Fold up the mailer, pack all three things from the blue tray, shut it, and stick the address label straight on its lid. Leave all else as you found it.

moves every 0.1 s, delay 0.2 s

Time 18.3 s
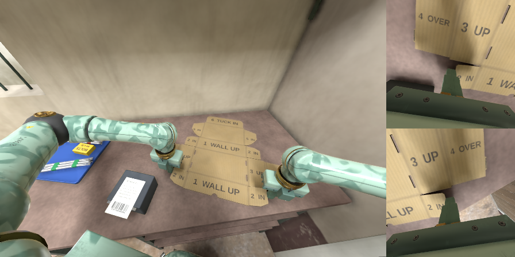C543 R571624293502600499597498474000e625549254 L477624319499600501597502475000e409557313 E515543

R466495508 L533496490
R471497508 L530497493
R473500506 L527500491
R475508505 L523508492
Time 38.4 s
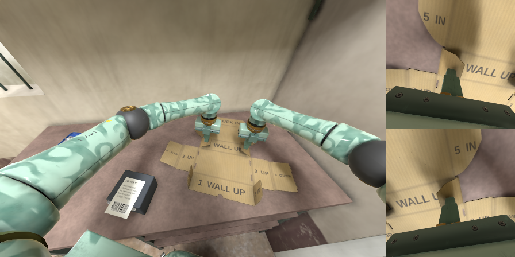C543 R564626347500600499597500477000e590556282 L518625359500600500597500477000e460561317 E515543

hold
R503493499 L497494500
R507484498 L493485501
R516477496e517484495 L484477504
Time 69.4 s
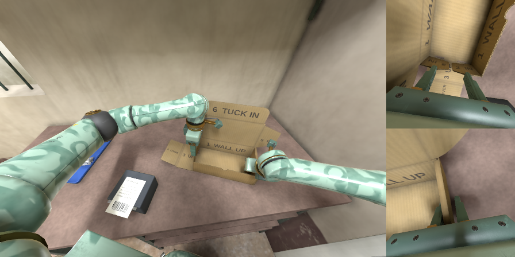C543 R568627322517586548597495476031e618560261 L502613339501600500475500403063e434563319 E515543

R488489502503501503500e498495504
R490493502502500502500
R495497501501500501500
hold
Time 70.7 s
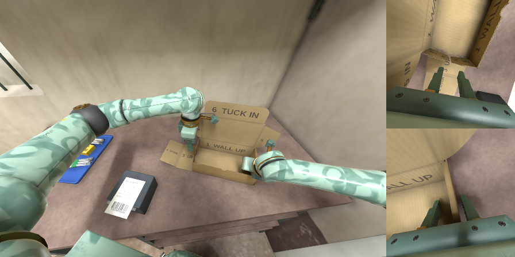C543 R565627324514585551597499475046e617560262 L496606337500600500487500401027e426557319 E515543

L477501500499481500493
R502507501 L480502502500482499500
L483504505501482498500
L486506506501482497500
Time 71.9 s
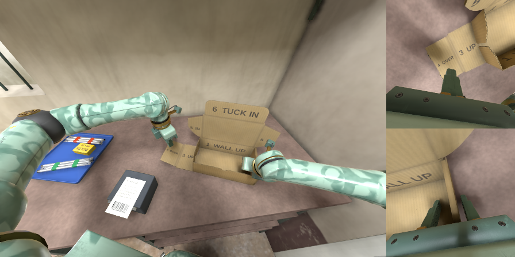C543 R565628324514586550597499475046e617560262 L474611342510599507563499422000e403557309 E515543

L487507508501482495500
L487509509500482495500
L487511510500482494500
L486512511499483493500
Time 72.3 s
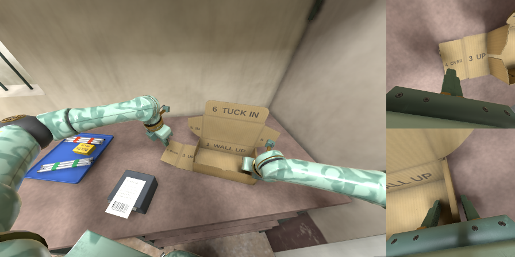C543 R565628324514586550597499475046e617560262 L469613345515598513581495442000e397558305 E515543

L487512511499484493500
L490516509500486495500
L493520506500489496500
L498522503500494497500
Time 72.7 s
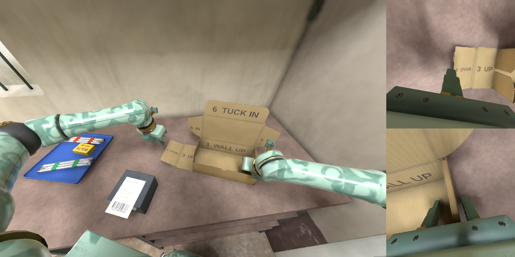C543 R565628323514586550597499475046e617560262 L462618349521596517593486465000e392559300 E515543

L503521501500498499500
L507513499
L509505498
L510501497
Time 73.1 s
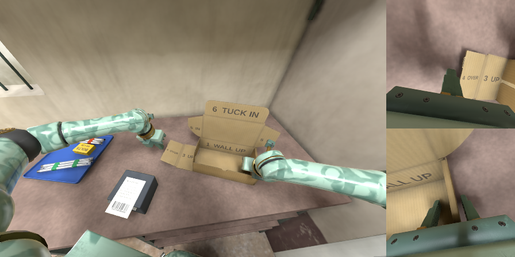C543 R565628323514586550597499475046e617560262 L461627351523595519595482475000e392563299 E515543

L510499498500500500500
L508495499500500498500
L508491499500500496500
L511486497500500493500
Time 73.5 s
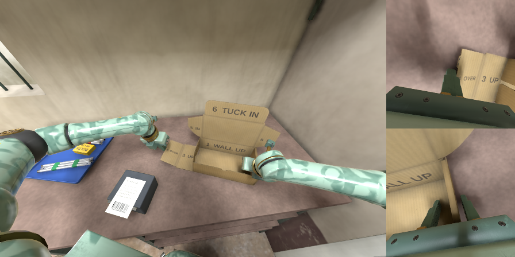C543 R565628323514586550597499475046e617560262 L465628350523595519595482475000e394564300 E515543

L515482496500500491500
L518481495499499490500
L521481495499499489500
L523479495500499487500
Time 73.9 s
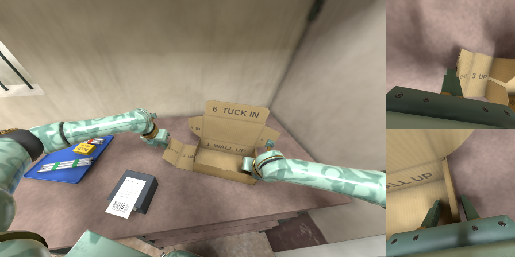C543 R565628324514586550597499475046e617560262 L469621349533592520593472476000e392562299 E515543

L525479494501499486519
L526482494500499486500
L528488493498499485540
L530498492497499486540
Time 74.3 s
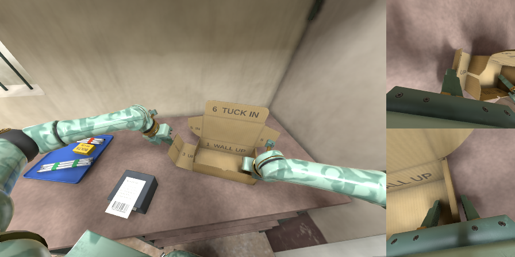C543 R565628324514586550597499475046e617560262 L478614347547585521588457477000e391562298 E515543

L532508492497500489540
R502507501502500501500 L532510492498501493540
L531507493499500497525
L530502494
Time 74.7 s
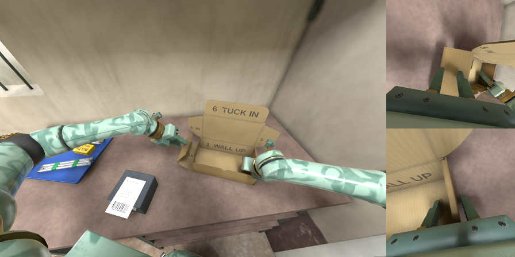C543 R565628324514586550597499475046e617560262 L490612343563575519578440480040e393567298 E515543

L528498494
L525497494
R502506502 L521497495
L513498498500501500500
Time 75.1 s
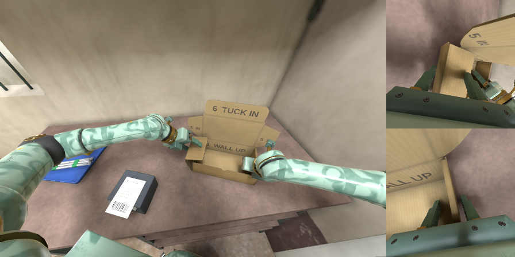C543 R565628323513586550597500475046e617560262 L504613340565574519576438481065e403572303 E515543

hold
L501500500
L501500500
hold
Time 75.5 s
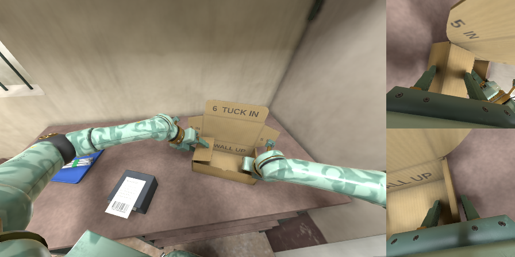C543 R565628324513586550597500475046e617560262 L509612339565574518576438480065e406573305 E515543

hold
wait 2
L501499500
L501499499
hold
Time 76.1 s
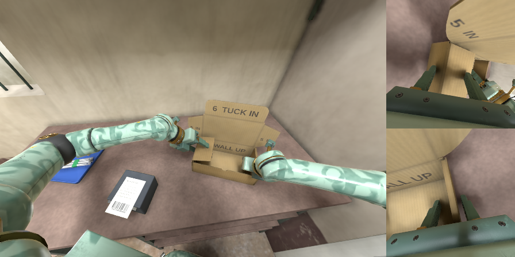C543 R565628324513586550597500475046e617560262 L509612339565574518576438480065e406573305 E515543

hold
L501501501
L501502501500500501495
L501504501502499506500
L501506501504499510490
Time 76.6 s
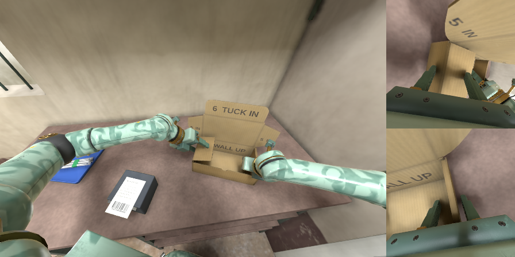C543 R565628324513586550597500475046e617560262 L509612339565574518576438480065e405573305 E515543

L502508500506498514500
L502510500507498516494
L500511501508498517500
L501512501509498517493
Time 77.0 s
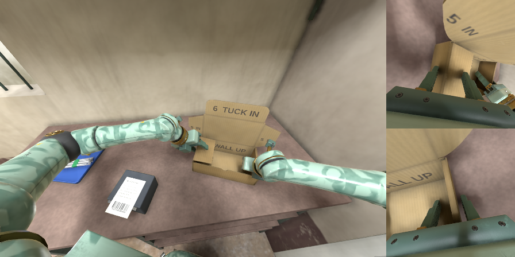C543 R565628324513586550597500475046e617560262 L509614339554580524584450478054e410572308 E515543

L499512502510498516500
L499512501510499515493
L498512502511499515500
L498513502510499514490
